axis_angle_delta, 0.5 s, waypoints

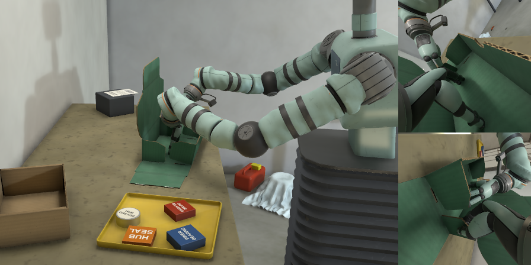R 605 -110 47, 60 -3 -80, 4 100 0, 0, tips 10 32 104, 17 41 105, 4 43 104. L 575 -7 11, 13 -2 -99, -5 100 -3, 81, tips 10 12 102, 17 -87 105, 2 -87 104. Base. Camera 307 1300 537, 13 -93 -34, -99 -15 4

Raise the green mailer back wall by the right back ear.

right position: 0.4 0.0 -0.7; rotation: -0.06 1.00 -0.01 0.8; thumb: 1.0 2.5 -1.3; index: -0.2 -1.8 -1.0; middle: 0.0 -0.6 -0.3
left position: 0.4 0.0 -0.2; rotation: 0.38 0.92 0.14 0.1; thumb: 0.3 -0.4 0.1; index: 0.1 0.1 0.0; middle: 0.1 0.0 0.1
base: 0.0 0.0 0.0
